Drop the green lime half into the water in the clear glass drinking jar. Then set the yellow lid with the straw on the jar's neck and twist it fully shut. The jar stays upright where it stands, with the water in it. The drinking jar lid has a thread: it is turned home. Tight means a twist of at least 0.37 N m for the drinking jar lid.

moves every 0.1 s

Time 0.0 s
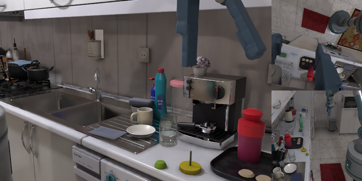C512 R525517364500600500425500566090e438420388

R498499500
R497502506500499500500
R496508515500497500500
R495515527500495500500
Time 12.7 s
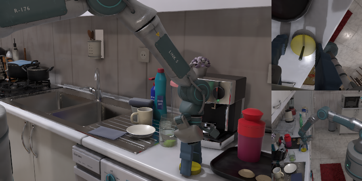C512 R539612448493599488448486416080e480481433

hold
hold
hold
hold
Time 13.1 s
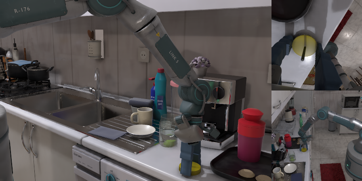C512 R540612448493599488448486416068e480481433

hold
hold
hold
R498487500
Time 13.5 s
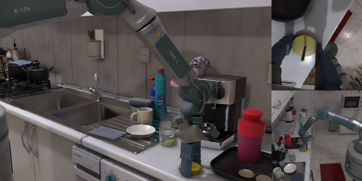C512 R539612448493599488448486416068e480481433

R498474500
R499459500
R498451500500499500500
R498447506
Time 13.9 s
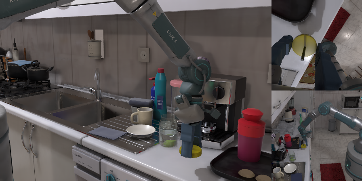C512 R540595448494599489449487415069e476469432

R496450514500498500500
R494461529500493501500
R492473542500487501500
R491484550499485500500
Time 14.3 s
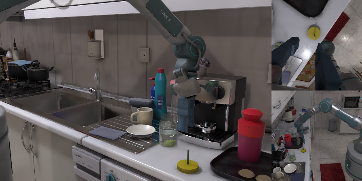C512 R537580462495599488460487409052e470461437

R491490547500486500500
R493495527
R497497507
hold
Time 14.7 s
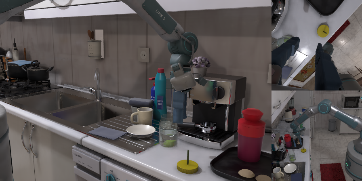C512 R536579472496599487469487406052e467461443

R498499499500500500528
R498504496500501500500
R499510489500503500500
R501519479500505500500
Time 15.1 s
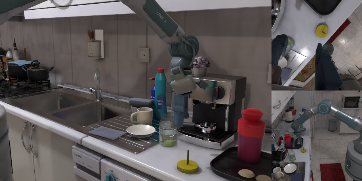C512 R536582469495599487466486407080e468462442

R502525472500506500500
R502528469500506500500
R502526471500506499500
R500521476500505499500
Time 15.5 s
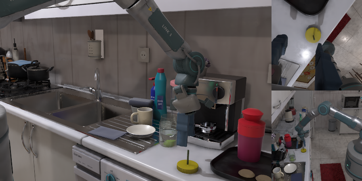C512 R537594456494599488458486410080e473467437

R500514483500504499500
R500507492
hold
hold
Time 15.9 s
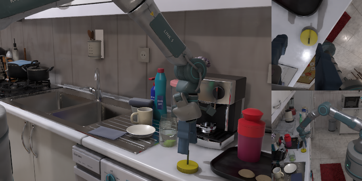C512 R538597453494599488456487411080e475469435

hold
R498498499
hold
R499503498
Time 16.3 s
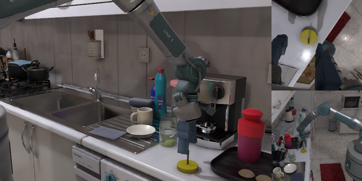C512 R538597453494599488456487411080e475469435

R500512494
R500520491
R500523493
R499523497500500500500
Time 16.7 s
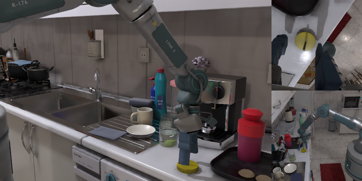C512 R538606450494599488456487411080e477474434

R498521499
R498516500
R498507500
hold
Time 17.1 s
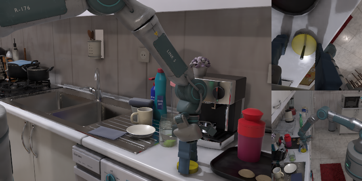C512 R538612450494599488456486411080e479480435

hold
R499499500500500500472
R499499500
hold
